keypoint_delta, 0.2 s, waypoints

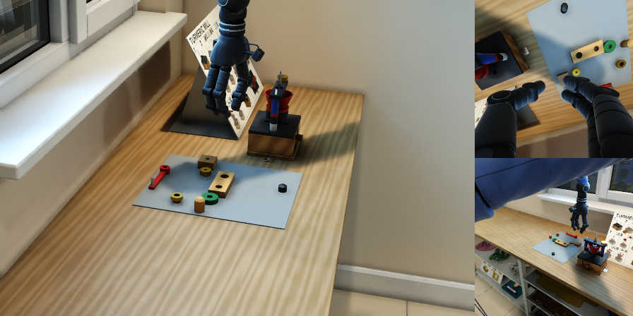R 16 654 1696, 1 100 0, -61 0 -79, 31, tips 0 -28 177, 15 26 178, -15 26 178. Base. Camera 814, 2 42 91, 100 -6 0

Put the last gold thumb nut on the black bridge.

R486520481507500496489499501t500500500i500500500m500501501 B500500500
